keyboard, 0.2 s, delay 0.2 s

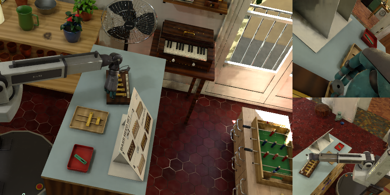R 8 1513 1294, 0 100 0, -8 0 -100, 21, tips 14 30 122, 23 67 123, 6 65 123, -8 29 65, -17 31 57. Base. Camera 1584, 11 75 65, 99 -14 0

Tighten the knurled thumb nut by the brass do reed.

> f1 s1 q16 z3 thumb 1 -2 0 index 0 1 0 middle 0 1 0
